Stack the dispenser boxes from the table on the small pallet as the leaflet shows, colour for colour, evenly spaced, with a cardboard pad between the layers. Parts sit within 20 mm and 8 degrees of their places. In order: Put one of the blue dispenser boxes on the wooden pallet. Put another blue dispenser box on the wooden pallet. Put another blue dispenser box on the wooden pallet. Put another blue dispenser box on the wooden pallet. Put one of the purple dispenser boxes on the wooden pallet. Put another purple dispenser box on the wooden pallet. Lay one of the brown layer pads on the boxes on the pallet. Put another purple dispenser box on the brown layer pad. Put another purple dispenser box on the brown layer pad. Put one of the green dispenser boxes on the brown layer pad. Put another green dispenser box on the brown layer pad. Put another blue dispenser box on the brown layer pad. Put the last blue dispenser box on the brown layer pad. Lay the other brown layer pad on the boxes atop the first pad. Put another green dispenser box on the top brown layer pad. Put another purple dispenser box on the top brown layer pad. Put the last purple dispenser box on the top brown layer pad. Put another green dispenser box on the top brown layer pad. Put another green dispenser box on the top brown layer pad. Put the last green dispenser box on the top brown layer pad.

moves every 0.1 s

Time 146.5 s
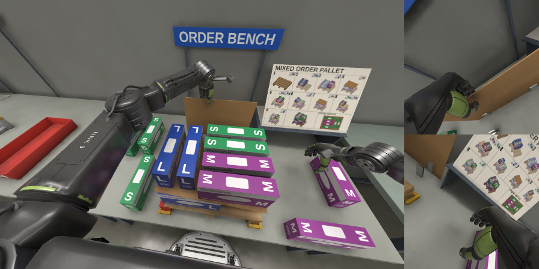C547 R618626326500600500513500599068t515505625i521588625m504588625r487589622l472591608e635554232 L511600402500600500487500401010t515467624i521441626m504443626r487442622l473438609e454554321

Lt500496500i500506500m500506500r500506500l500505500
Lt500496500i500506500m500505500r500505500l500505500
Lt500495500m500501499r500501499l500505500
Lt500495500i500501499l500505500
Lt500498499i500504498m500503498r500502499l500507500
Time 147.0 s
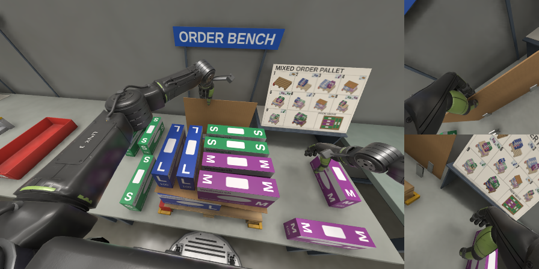C547 R618626326500600500513500599068t515505625i521588625m504588625r487589622l472591608e635554232 L511600402500600500486500401001t515462625i521447626m504446626r487447622l473445609e454554320

Lt500493497i500508497m500506498r501502499
Lt501488495i499511496m500508497r501503499
L499498498t501485494i499512496r501503499
L499493497i499510496r500502499
L499487497m501505498
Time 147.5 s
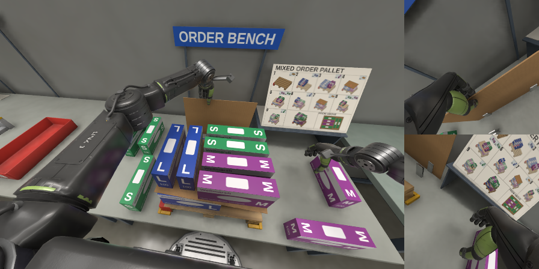C547 R618626326500600500513500599068t515505625i521588625m504588625r487589622l472591608e635554232 L510600402500600500486500401000t515461624i522448626m503448626r488448622l472449610e454554320

L499475498l501502499
L498462498m501506497
L497459496501500499500
L498461495502500499500m500504498r500500501
L497466490505499499500e486483500
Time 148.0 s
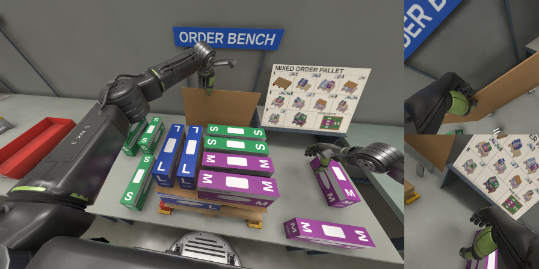C547 R618626327500600500513500599068t515505625i521588625m504588625r487589622l472591608e635554232 L510584401500600502486502401000t515462624i522449626m504449625r488448621l473450609e453547321

L497473484509499499500t502484494r500501500
L495477476512500498500
L495476470515500498500
L494475468517500498500
L495476467517500497500
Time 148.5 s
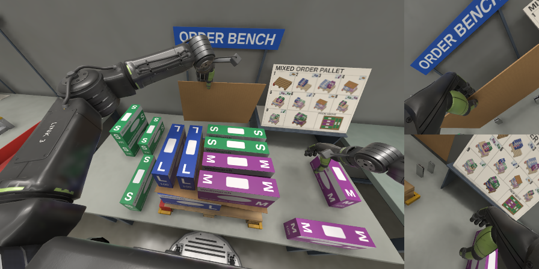C547 R618626326500600500513500599068t515505625i521588625m504588625r487589622l472591608e635554232 L509570389503597526487526404000t516461624i522448626m504449625r488449621l473450609e435542319

L495477468518500497500e475494494
L495478468518501497500e479494494
L495481469518500498500e483497495
L495483470518500498500e487499496
L495485471518500497500e491501497
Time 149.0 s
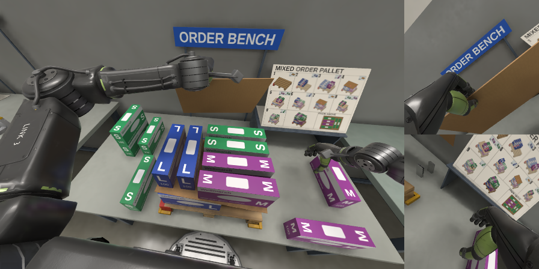C547 R618626327500600500513500599068t515505625i521588625m504588625r487589622l472591608e635554232 L507559374508582557489557419000t516461624i522448626m504449625r488449621l473450609e423540316

L495486472518500497500e493503498
L495488474518500498500e497504499
L496490475518500498500e498504500
L496491476518500498500t500485495i498511496r500501500e501502500
L496492477518500498500
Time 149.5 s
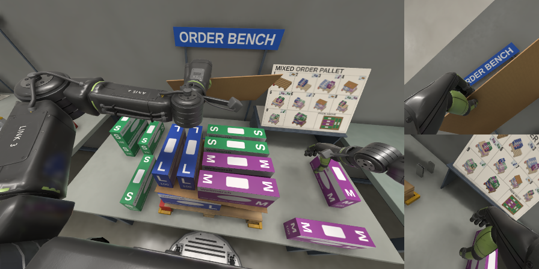C547 R618626327500600500513500599068t515505625i521588625m504588625r487589622l472591608e635554233 L505553362511561579492579440000t516461624i522448626m504449625r488449621l473450609e420541315

L496493479518500497500
L497495480518499497500
L497497483516499498500
L497497486513500498500
L497497490510500498500e503501502
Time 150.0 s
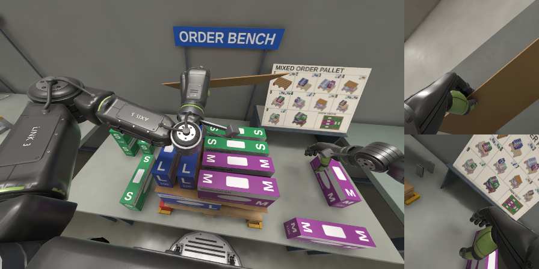C547 R618626327500600500513500599068t515505625i521588625m504588625r487589622l472591608e635554232 L504548352513531594496595469000t516461624i521447626m504449625r487450621l473450609e422544317

L498498493507500499500
hold
L499500498501500500500i499512495m501503499r500502499
hold
hold
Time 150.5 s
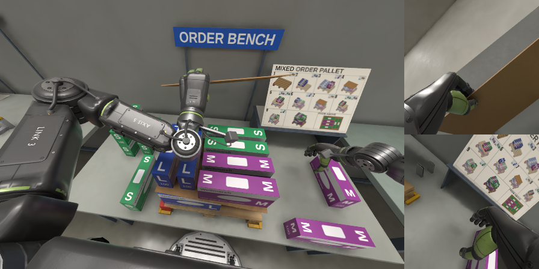C547 R618627327500600500513500599068t515505625i521588625m504588625r487589622l472591608e635554233 L504548351513525596497597475000t516461624i521448626m504449626r487450621l473450609e423545317

hold
B495500500
B484500500
B470500500
B458501500
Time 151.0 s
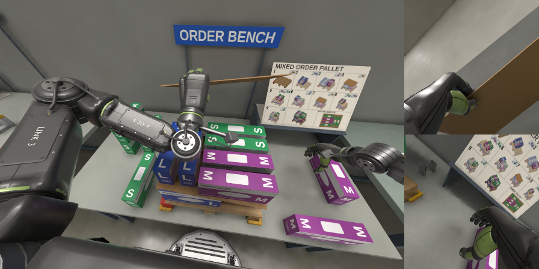C547 R618627325500600499513501599068t515505625i521588625m504588625r487589622l472591608e634554229 L503549349513526596497597474000t516461624i521448626m504449626r487450621l473450609e423544314

B448501500
B440501500
B437500500
B437501500
B440501500
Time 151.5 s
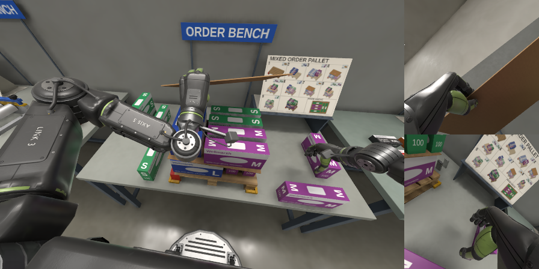C547 R618626327500600500513500599068t515505625i521588625m504588625r487589622l472591608e635554233 L504548350513525596497597475000t516461624i521448626m504449626r487450621l473450609e423545318

B445501501
B453500501
B465500500
B477500500
hold
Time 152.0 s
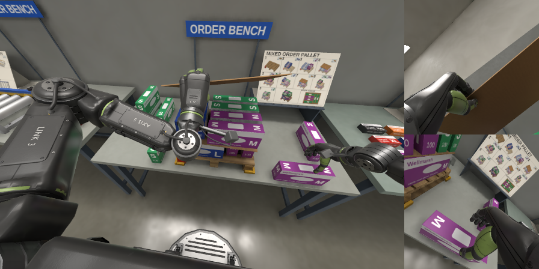C547 R618626328500600501513499599068t515505625i521588625m504588625r487589622l472591608e635554235 L504548351513525596497597476000t516461624i521448626m504449626r487450621l473450609e423545319

Lm500502499
hold
hold
hold
hold
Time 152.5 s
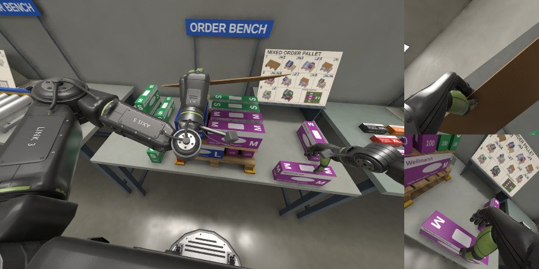C547 R618627326500600500513500599068t515505625i521588625m504588625r487589622l472591608e635554232 L503549350513525596497597475000t516461624i521448626m504449626r487450621l473450609e423545316

hold
hold
hold
hold
L499504500
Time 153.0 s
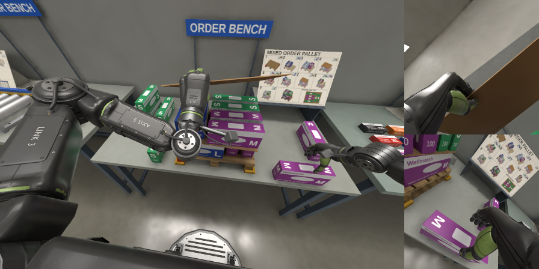C547 R618626327500600500513500599068t515505625i521588625m504588625r487589622l472591608e635554233 L504549351513525596497597475000t516461624i521448626m504449626r487450621l473450609e423545317

L500511501501501500500
L502521503
L501529504
L501539502501501500500e502534501
L500546499e498551497
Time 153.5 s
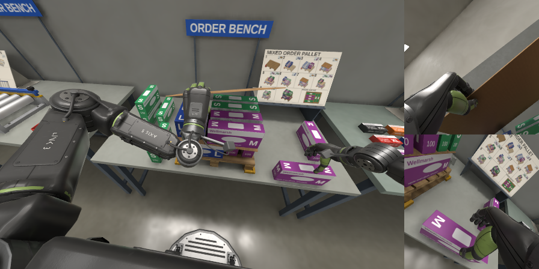C547 R618626327500600500513500599068t515505625i521588625m504588625r487589622l472591608e635554233 L505559352514524596496597476000t516461624i521448626m504449626r487450621l473450609e424555318

L498549496e495558492
L498547495e495557487
L498542495e495551484
L498534495e497537486
L499527496t500484494i500510496m500502499r501503499e500522491
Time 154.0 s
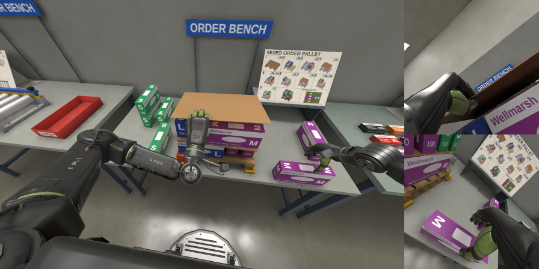C547 R618626327500600500513500599068t515505625i521588625m504588625r487589622l472591608e635554233 L505585351514524596496597477000t515462624i521449626m504448626r487450621l473451609e422582311

L499521498e502511496
L499516498
L499513498t500488496i499507498m500501500r500502499
L499508498t500496499i499502499r500501500
L498503499t500501500i499499500m500499500r500499500l500499500
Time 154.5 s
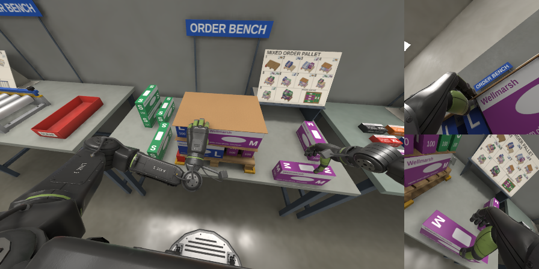C547 R618626327500600500513500599068t515505625i521588625m504588625r487589622l472591608e635554233 L505594350515523596496597477000t515462625i522448626m504447626r487449622l473451609e423587310

Lt500503500i500494501m500497500r500497500l500496500
L498503500t500505500i500492501m500495500r500496499l499495500
Lt500514500i500482499m500484499r500485500l500483501
L499501500499500500500t500510499i500481496m500483498r500484500l499484500
Lt500506500i500483497m500488499r501487500l500487500
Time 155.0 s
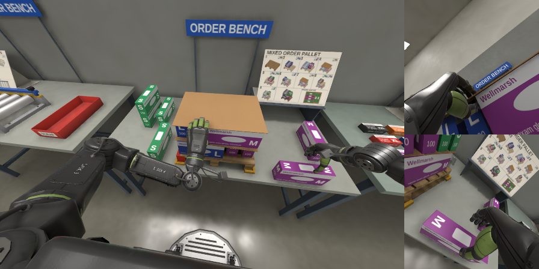C547 R618627327500600500513500599068t515505625i521588625m504588625r487589622l472591608e635554233 L505595350515524596496597476024t515474625i521435626m504434625r487436622l473436610e423587310

Lt500501500i500495499m500497500l500493499
Li500502501m500502500r500499500l500496500
L498499495i500505501
L496499490499500500500e497505496
L495499483i500502500e495512492
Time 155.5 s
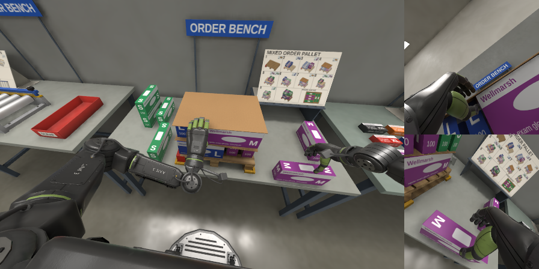C547 R618626327500600500513500599068t515505625i521588625m504588625r487589622l472591608e635554233 L504595348515525596496597475029t515475625i521431625m504431625r487431622l472429609e422588309

L495498476e494517488
L496499475e495520486
L496499480e496518487
L497500489e497512491
L498499496
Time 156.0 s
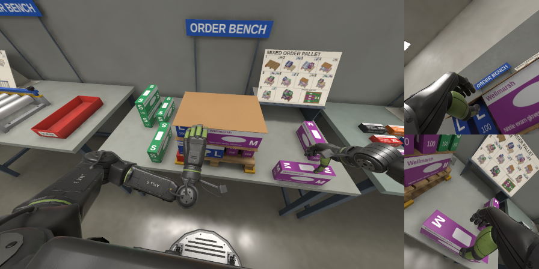C547 R618626327500600500513500599068t515505625i521588625m504588625r487589622l472591608e635554233 L502595338515525596496597475028t515475625i521432625m504431625r487431622l472429609e419596303

hold
hold
L499489499e499502498
L499478499t500506500i500494500m500494500r500494500l500494500e497502497
L498469504496501500500t500518500i500482500m500482500r500486500l500483500
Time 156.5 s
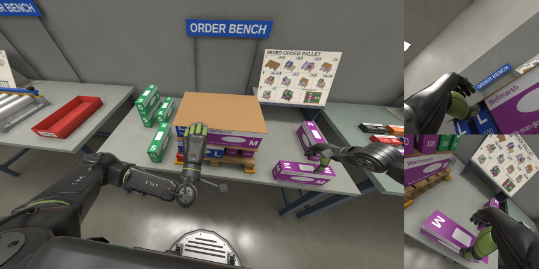C547 R618626327500600500513500599068t515505625i521588625m504588625r487589622l472591608e635554233 L502590338515525596496597475030t515476625i521431625m504430625r487430622l472428609e419597302

L496465510492501501500t500519500i500481500m500481500r500485500l500482500
L493470516488502502500r500486500
L491478519484503503500
L489485521483504503500l500499500
L488490521483505503500e480471503
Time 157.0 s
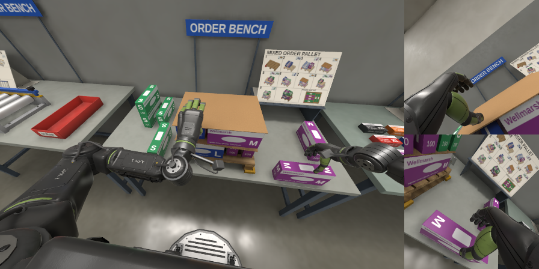C547 R618627327500600500513500599068t515505625i521588625m504588625r487589622l472591608e635554233 L499578347517548586491588453067t515494625i521412625m504412625r487411622l472410609e412586305

L487494521483505504500
L487496521483506504500
L487499520483507504500
L486500520483507505500
L484501520484508505500
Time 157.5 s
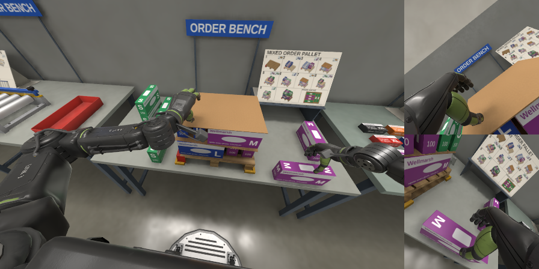C547 R618626327500600500513500599068t515505625i521588625m504588625r487589622l472591608e635554233 L493578358520574565477568430068t515495625i521412625m504412625r487411622l472410609e401572304

L484501519485509505500
L483502518485510505500
L482502517486511506500
L481502516487512506500
L481502515488513506500
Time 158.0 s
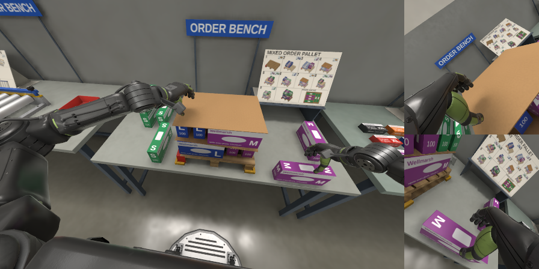C547 R618626327500600500513500599068t515505625i521588625m504588625r487589622l472591608e635554233 L486580366521589541458546422068t515495625i521412625m504412625r487411622l472410609e393561300

L481502514489513506500
L480502513490514507500e500485501
L480503511491515507500e501488502
L480502510493515506500
L480503509494516506500
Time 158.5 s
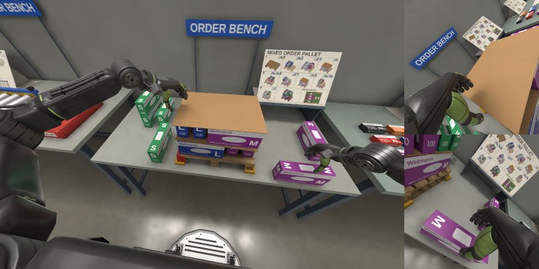C547 R618627327500600500513500599068t515505625i521588625m504588625r487589622l472591608e635554232 L476582373517597518434525429068t515495625i521412625m504412625r487411622l472410609e393555300

L479501508494517507500
L479503506495518507500
L479503505496518506500
L479503504497518505500
L479504503498518505500
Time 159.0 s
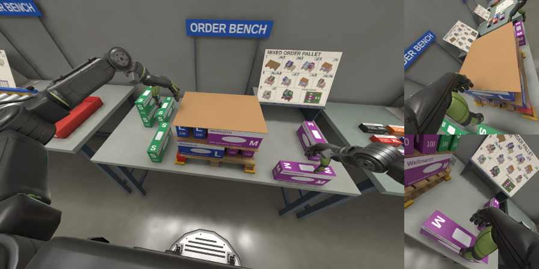C547 R618626327500600500513500599068t515505625i521588625m504588625r487589622l472591608e635554232 L464583377509599505413510452068t515495625i521412625m504412625r487411622l472410609e398555304

L479506502499518505500
L478509501499518504500
L478513500499518503500
L479518500500518503500
L479525499500519503500
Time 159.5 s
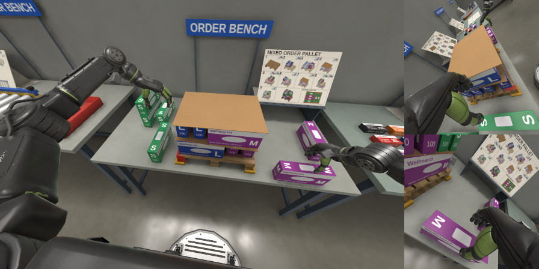C547 R618626327500600500513500599068t515505625i521588625m504588625r487589622l472591608e635554232 L452590378503600501401503486068t515495625i521412625m504412625r487411622l472410609e403556308

L479533498500519502500e513507508
L481542498500516502500e512511506
L484548497500513501500e512516505
L488552497500509501500
L492548498501506501500
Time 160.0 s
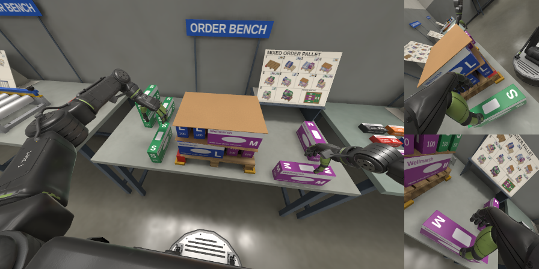C547 R618627327500600500513500599068t515505625i521588625m504588625r487589622l472591608e635554232 L443611377501600499401501512068t515495625i521412625m504412625r487411622l472410609e409564310

L496538499
L499525499
L500513499500500500500
hold
L499499499
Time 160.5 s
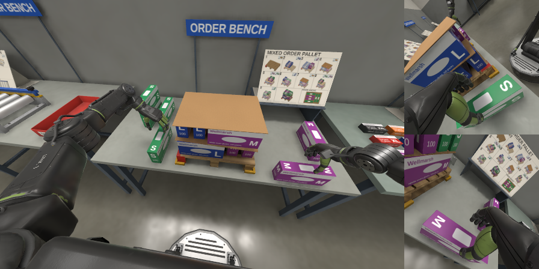C547 R618627326500600500513500599068t515505625i521588625m504588625r487589622l472591608e635554232 L442627377500600500401500516068t515495625i521412625m504412625r487411622l472410609e413570311

hold
L499500499
L499507499
L499515498500499500500
L499523498
L499528499501499500500t500496500i500506500m500505500r500505500l500504500
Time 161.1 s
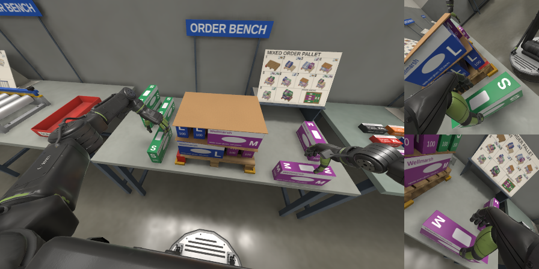C547 R618627327500600500513500599068t515505625i521588625m504588625r487589622l472591608e635554232 L442633377500600500401500515068t515495625i521412625m504412625r487411622l472410609e414572311

L500524499l500504500
L500516499t500496500i500506500m500505500r500505500l500503500
L500507499500500500500t500496500i500505500m500505500r500505500l499499499
Lt500496500i500505500m500505500r500505500l499497498
Lt500496500i500501500m500505500r500505500l499497498
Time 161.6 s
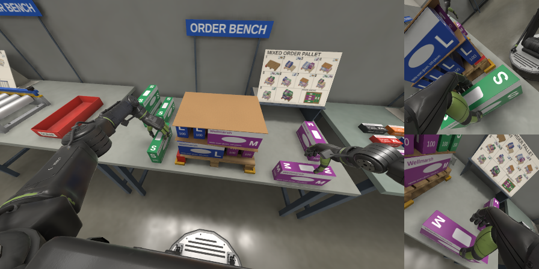C547 R618627327500600500513500599068t515505625i521588625m504588625r487589622l472591608e635554232 L442641377500600500401500514054t515489625i521420625m504419625r487419622l473417611e418576312

Lt500496500i500499500m500505500r500505500l499492498
Lt500496500m500500501r500505500
Lt500500499i499500500r500501500
Lt501487498i499508499m500503499r500502500
Lt502474495i499515498m500508498r500504499l500501500
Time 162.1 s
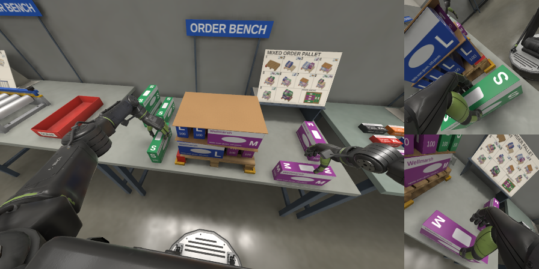C547 R618627327500600500513500599068t515505625i521588625m504588625r487589622l472591608e635554232 L442641377500600500401500515052t515487624i521419625m504420626r487422622l472410609e418576312

L499494498t502466491i500518497m500510497r501505499
L500486498t502467492r501506499
L500474499t502466491i500519497m500511498l500502501
L500460499e486482499
L500449498e484477499
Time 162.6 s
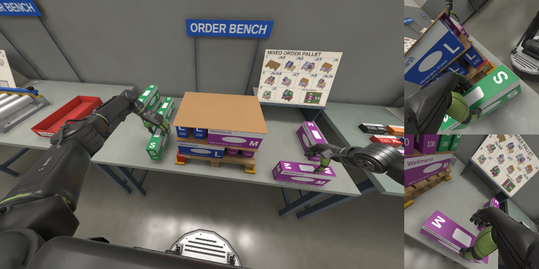C547 R618627326500600500513500599068t515505625i521588625m504588625r487589622l472591608e635554232 L442631377499600500401499515046t516483624i521422625m504422626r488423622l472412610e413572310

L500443498t501467490i500519496l500499500e487476498
L501442497500499499500e489476498
L502441495500497499500e488477497
L503443493499496500500e490478496
L504443490500495500500e489478496
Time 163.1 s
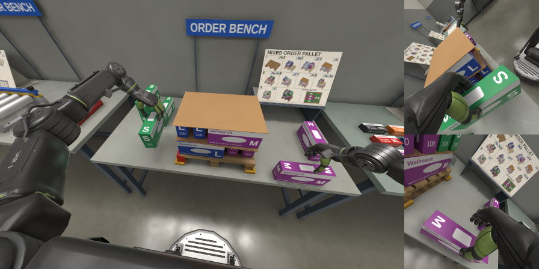C547 R618626326500600500513500599068t515505625i521588625m504588625r487589622l472591608e635554232 L443601375500600500401500511046t517483624i521422625m504422626r488423622l472412610e405559309

L506443487500493500500e487479493
L508445484500491500500e486481490
L512448480500488500500e485483489
L515451477500484499500e482484485
L518460475499482499500
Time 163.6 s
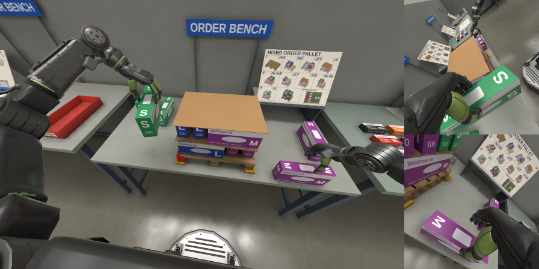C547 R618626326500600500513500599068t515505625i521588625m504588625r487589622l472591608e635554232 L448574366499600501400499491046t517483624i521422625m504422626r488423622l472412610e396549302

L519470476499481499500t500467490m501511497r500505499
L520479478500481500500
L521485480500481500500
L522489482499481499500
L523490484499481499500
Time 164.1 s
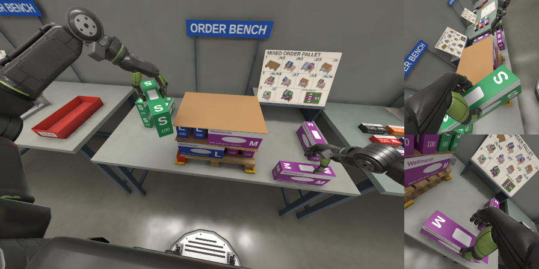C547 R618627327500600500513500599068t515505625i521588625m504588625r487589622l472591608e635554233 L458564356499600500408499461046t516484624i521422625m504422626r487423622l472412610e391546297

L523490486500480500500
L524491488500480500500e504489502
L525491491500481499500e509486506
L526490493500481499500
L527490495500481500500
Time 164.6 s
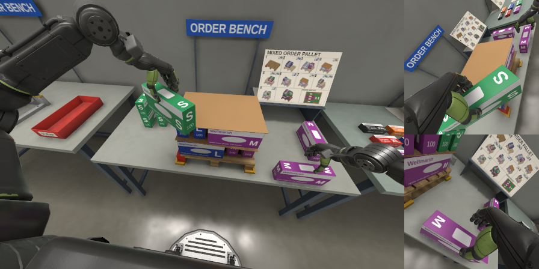C547 R618626327500600500513500599068t515505625i521588625m504588625r487589622l472591608e635554233 L473559350500600500431500428046t516484624i521422625m504422626r487423622l472412610e394540299

L528492497500481500500
L528492500500480500500
L528493502500480500500
L529496504500481500500t499467490
L530498506500481500500e535484515
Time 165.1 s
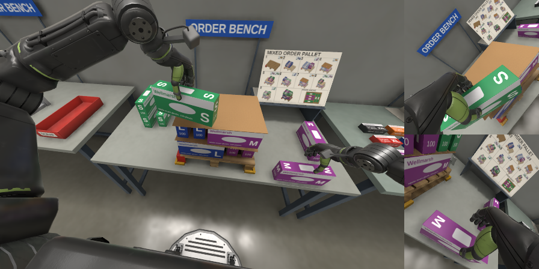C547 R618627327500600500513500599068t515505625i521588625m504588625r487589622l472591608e635554233 L488557351500600500460500408046t516484624i521422625m504422626r487423622l472412610e408532307

L529504507500482500500e536487514
L526510508501484500500e533494513
L518515506501488500500e524500510
L509517503500493500500e513503506
L503513501
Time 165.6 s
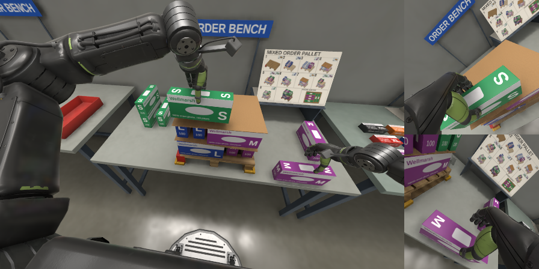C547 R618627327500600500513500599068t515505625i521588625m504588625r487589622l472591608e634554232 L500562355500600500484500401046t515484624i521422625m504422626r487422622l472412610e421529313

hold
hold
hold
R501506498500501500500 L499504499
R502515498 L499510500500499499500t501466490
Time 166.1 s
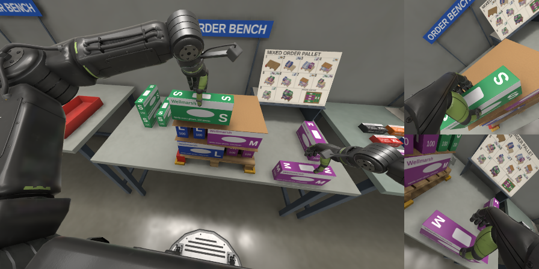C547 R618627327500600500513500599068t515505625i521588625m504588625r487589622l472591608e635554233 L501565355500600500485500401046t515484624i521422625m504422626r487422622l472412610e422530313

R502524498500501500500 L499512500
R500527499t500504500i500495500m500495500r500496500l500493501 L499509500t501474494i500514497m500508498r500504500
R499523498l500492501 L499504499t500491499i500505500m500503500r500501500
R499515498t500504500m500495500r500496500 Lt500501500i500499500m500499500r500499500
R499507498t500504500i500495500m500495500r500495500l500495500 L498498498t500503500i500497500m500497500r500497500l500497499
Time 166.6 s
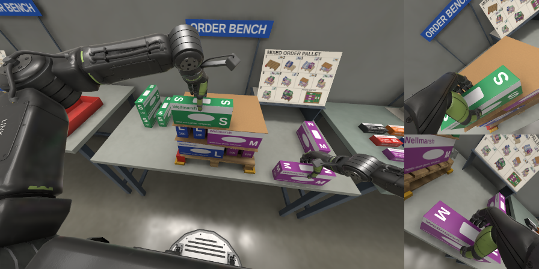C547 R619639326500600500514500599061t515508625i521584625m504584625r488585622l472584609e634557236 L501570355501600500486500401048t515485624i521422625m504422626r487422622l472412610e421533314

Rt500504500i500495500m500495500r500495500l500496500 Lt500504500i500495500m500495500r500495500l500495498
Rt500504500i500495500m500495500r500495500l500496500 Lt500507500i500492500m500492500r500492500l500494498
Rt500504500i500499500m500499500r500495500l500496500 Lt500505500i500494500m500495500r500495500l500497499
Rt500504500i500501500r500495500l500496500 Lt500502500i500499500m500499499r500498500l499500500
Rt499500500i500499500m500499500r500494500 L499498499
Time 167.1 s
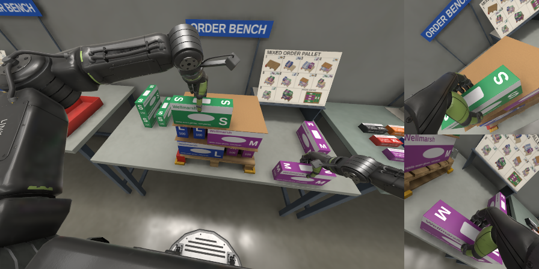C547 R619640326500600500514500599052t515513625i521580626m504580626r487578622l472577609e634557236 L501570355501600500486500401063t515492624i521414625m504414626r487414622l473408608e421533314

Rt500512498i500493499m500496499r500498499l500499500 L499489499l499503501
R499497499t501525495i500486498m500492498r500496499l500499500 L498478499t500503500i500497500m500496500r500497500l501500500
R499491499t503535491i499482497m500490498r500494499l500498500 L494464496500502500500l501499500
R499481500m500491498r500494499 L487456491501504500500t500503500
R499466501t502534491i499480496m500489498l501497500 L473462484501507500500m500499500
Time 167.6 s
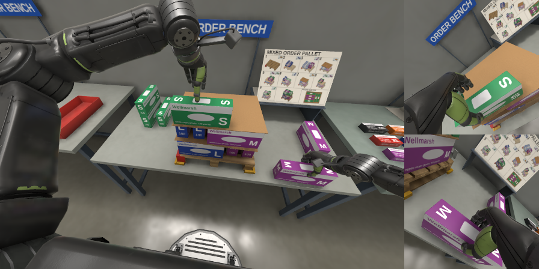C547 R619638326500600500514500599047t517516624i520578625m504577625r487577622l472576609e634556235 L498556354501600500483500401067t515494624i521412625m504412625r487412622l473410609e420527312

R498454500t500534491r501494499 L460475478500511500500e462496481
R498446500 L452490476499513500500
R498443501l500498500 L449503476500514500500
R498443503 L449513478500515500500
R497443506500501501500 L450517480499515500500
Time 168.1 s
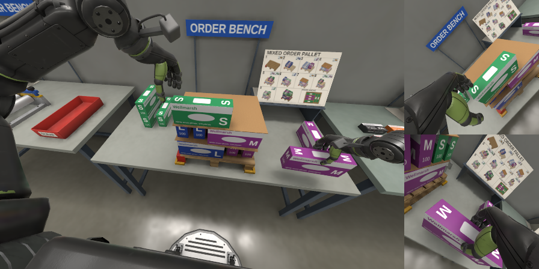C547 R619614327500600500514500599046t517515625i520577625m504577625r487576622l472574609e635553229 L477552344500600501463501407068t515494624i521412625m504412625r487412622l473410609e396533299

R495443510 L451521483499514500500
R493444514t499535490 L450524485499514500500
R491446519e497485523 L450524488500514500500
R488449523e495480529 L450524490500513500500
R485452528e492477534 L449525491500514500500
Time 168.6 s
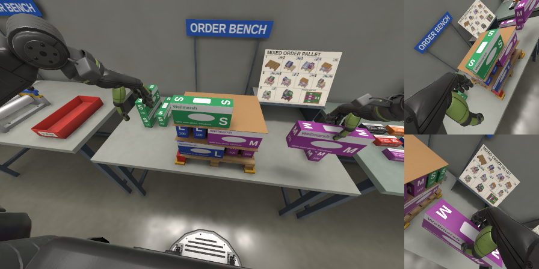C547 R615583335499600500515500599046t517515624i520577625m504576625r487576622l472574609e634546239 L449566336500600500438500421068t515494624i521412625m504412625r487412622l473410609e376547276

R482457532 L449525493500514500500
R479462535t498535490 L449524496500514500500
R476467538 L449524498500514500500
R472474540 L450525500500514501500
R469480540 L450524502500514501500
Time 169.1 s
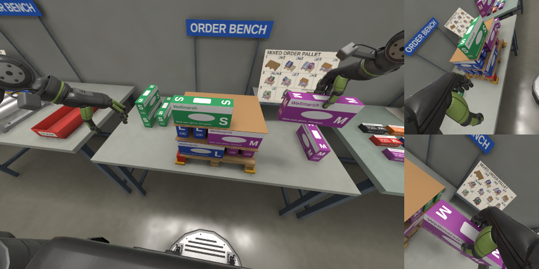C547 R606566353500600499514501599046t516515624i520577625m503577625r487576622l472574609e625535261 L424578334501600500422500438068t515494624i521412625m504412625r487412622l473410609e369552257

R465485539 L450524504500514500500
R462489537 L450524506500514500500
R459491534e466488536 L450523508501514501500
R457492531e465489531 L451523509501513501500
R454491527e463491529 L452522511501513501500
